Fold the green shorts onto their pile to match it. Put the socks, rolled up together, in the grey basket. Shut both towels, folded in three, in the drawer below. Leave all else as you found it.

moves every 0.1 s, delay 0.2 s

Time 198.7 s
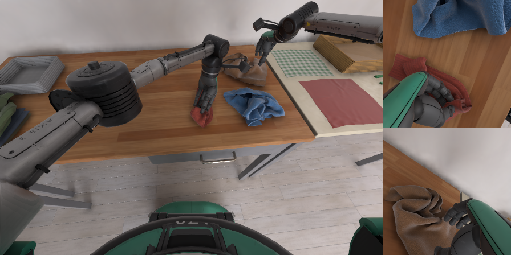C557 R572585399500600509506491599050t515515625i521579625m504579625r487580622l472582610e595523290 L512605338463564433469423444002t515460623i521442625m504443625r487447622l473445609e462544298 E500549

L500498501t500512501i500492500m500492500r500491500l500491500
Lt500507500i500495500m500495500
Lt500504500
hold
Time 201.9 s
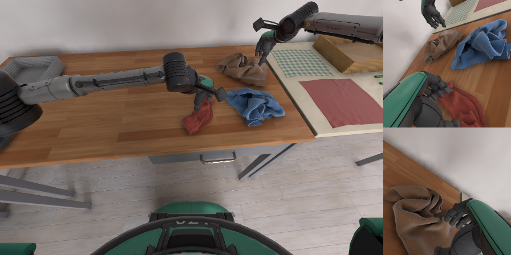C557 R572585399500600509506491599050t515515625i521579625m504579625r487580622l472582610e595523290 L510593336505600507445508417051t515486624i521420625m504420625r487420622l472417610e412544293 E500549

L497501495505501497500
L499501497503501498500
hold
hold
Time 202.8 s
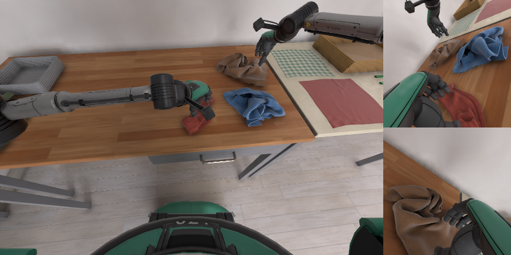C557 R572585399500600509506491599050t515515625i521579625m504579625r487580622l472582610e595523290 L508593332512598517443521421054t515488624i521419625m504419625r487418622l472416610e405548287 E500549

L484507486499513501500t500496500i500504500m500504500l500502500
L484510487499515501500t500496500i500505500m500505500r500505500l500503500
L487511489499516501500t500497500i500504500m500505500r500505500l500503500
L489512492499515501500t500497500i500504500m500505500r500505500
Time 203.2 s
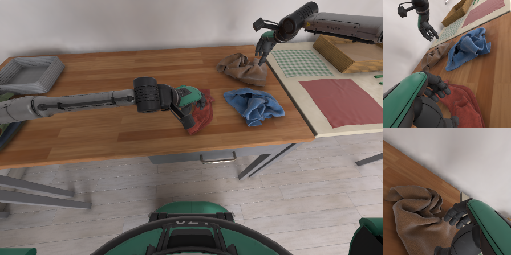C557 R572585399500600509506491599050t515515625i521579625m504579625r487580622l472582610e595523290 L502596327514598514430520431043t515481624i521424625m504422625r487424622l473421610e397546282 E500549

L493514495499511500500t500497500i500504500m500505500l500503500e494494496
L496516498499507500500t500499500i500501500m501500500l500504500
L498516499t500493499i500503500m500501500
L499517499500501500500t500501500i500499500
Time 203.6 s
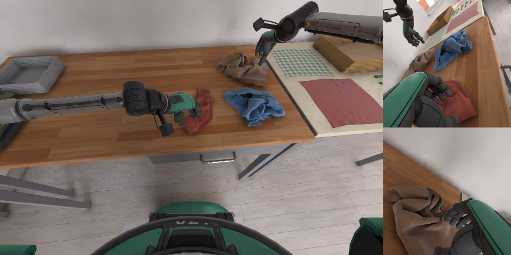C557 R572584399500600509506491599050t515515625i521579625m504579625r487580622l472582610e595522290 L498601324515598511418519446034t515478624i521429625m504429625r487430622l472425610e392543278 E500549

L499514499t500495499i500503500m500503500
L500509499t500502500i500501500m500502500
L500505500t500497500m500501500r500503500l500504500
Lt500502501r500500499l500500499
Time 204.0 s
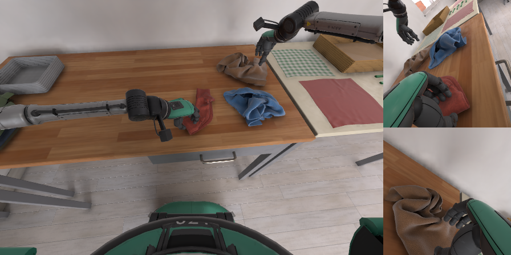C557 R572584399500600509506491599050t515515625i521579625m504579625r487580622l472582610e595522290 L498608324516598510417519447029t515474623i521431625m504430625r487430622l472427610e392546277 E500549

Lr500499500
Ll500498500
hold
hold
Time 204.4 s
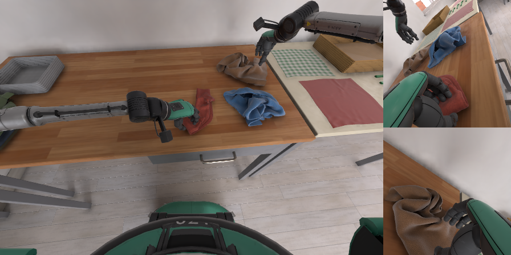C557 R572584399500600509506491599050t515515625i521579625m504579625r487580622l472582610e595522290 L498609324516598510417519447030t515476624i521431625m504430625r487429622l472427609e393546277 E500549

hold
L500501500
L500502500
L500502500
L501502500
L501502500
L500502500
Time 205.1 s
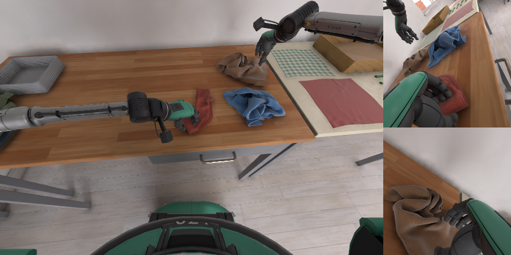C557 R572584399500600509506491599050t515515625i521579625m504579625r487580622l472582610e595522290 L498609324516598510417519447030t515476624i521431625m504430625r487429622l472428609e393546277 E500549

L500502500
L500502500
L500502500
hold
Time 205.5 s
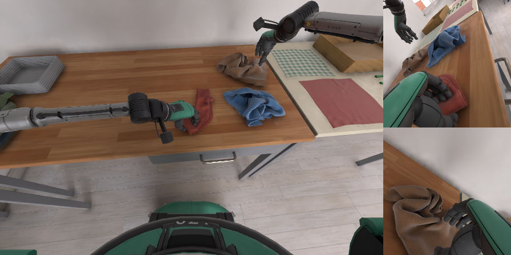C557 R572584399500600509506491599050t515515625i521579625m504579625r487580622l472582610e595522290 L498610324516598510417519447030t515476624i521431625m504430625r487429622l472428609e393547278 E500549

Lt500501500
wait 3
Li500499500
L500501500500500499500t500499500r500505500l500505500
L501501500501500498500t500493499i500502500m500501500r500506500l500506500
L501502500502500497500t501488497i500505499m500503499
L501501501502500496500t501484496i499508498m500504499
L501500501502500496500t501487496i499508498m500504499r500502500l500502500
